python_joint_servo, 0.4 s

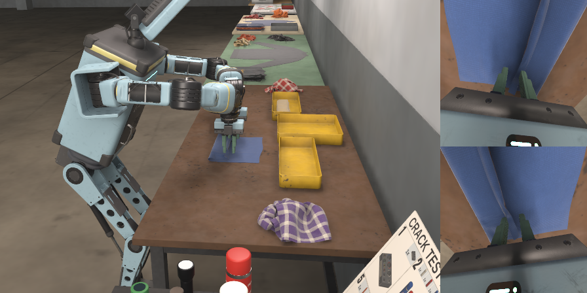R joints 121 25 -108 100 -88 74 -16, 480 -90 27, -1 0 -100, 100 0 -1, 24. L joints 106 24 -90 99 81 -88 -15, 482 72 27, 0 0 -100, -100 0 0, 25. Torso joints 418. Base. Camera 661 -1750 701, -12 92 -37, 99 12 -1
right.servo_j([2.108, 0.433, -1.884, 1.753, -1.530, 1.290, -0.271])
right.gripper.move(0.024)
left.servo_j([1.857, 0.422, -1.564, 1.722, 1.421, -1.532, -0.269])
left.gripper.move(0.025)
torso.move(0.418)
base.move(0.000, 0.000, 0.000)

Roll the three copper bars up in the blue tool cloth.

right.servo_j([2.134, 0.434, -1.848, 1.679, -1.484, 1.329, -0.343])
left.servo_j([1.895, 0.412, -1.531, 1.657, 1.454, -1.568, -0.329])
